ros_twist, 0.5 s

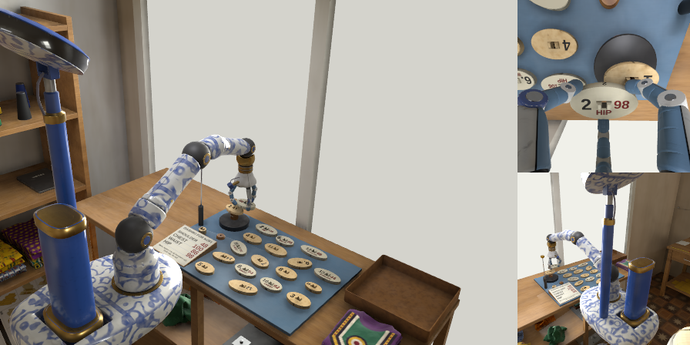R 672 87 972, 1 -1 -100, 49 87 0, 65, tips 0 -40 147, 34 21 147, -36 20 147. Base. Camera -686 -1068 1960, 70 57 -43, 64 -77 4

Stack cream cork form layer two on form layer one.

twist: {linear: {x: 0.000, y: -0.001, z: 0.000}, angular: {x: 0.00, y: 0.00, z: 0.00}}
gripper: {position: 0.050}
thumb: {thumb_x: 0.000, thumb_y: 0.000, thumb_z: 0.000}
index: {index_x: 0.000, index_y: 0.000, index_z: 0.000}
middle: {middle_x: 0.002, middle_y: -0.001, middle_z: 0.000}
cmd_vel: {linear: {x: -0.003, y: 0.037}, angular: {z: -0.001}}
